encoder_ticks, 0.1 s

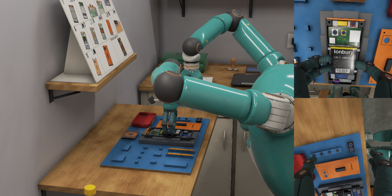R joints -25 146 69 117 -57 75 77, 386 -145 981, 0 0 -100, -99 17 0, 126, tips 0 -75 146, 12 74 147, -12 74 147. L joints 126 54 -82 112 -74 85 -5, 426 55 941, 0 2 -100, 0 -100 -2, 49, tips 0 34 132, 12 -32 131, -12 -32 131. Torso joints 394. Base. Camera 89 1681 1602, 24 -92 -30, -97 -25 -2
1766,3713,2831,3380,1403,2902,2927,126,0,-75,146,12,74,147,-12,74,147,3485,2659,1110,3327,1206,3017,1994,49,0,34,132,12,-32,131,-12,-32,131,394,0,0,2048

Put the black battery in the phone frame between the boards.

1766,3713,2831,3380,1403,2902,2927,126,0,-75,146,12,74,147,-12,74,147,3485,2659,1110,3328,1205,3016,1994,34,0,27,130,12,-28,131,-12,-26,130,394,0,0,2048
